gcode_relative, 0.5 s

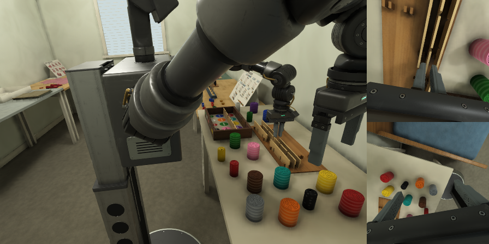R 420 -360 342, 0 0 -100, -90 -43 0, 110. L 616 160 84, 0 0 -100, -100 7 0, 11. Base. Camera 110 -680 571, 6 91 -41, 99 -10 -7

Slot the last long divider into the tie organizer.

T2 G91 G1 X0.4 Y-0.3 Z-37.7
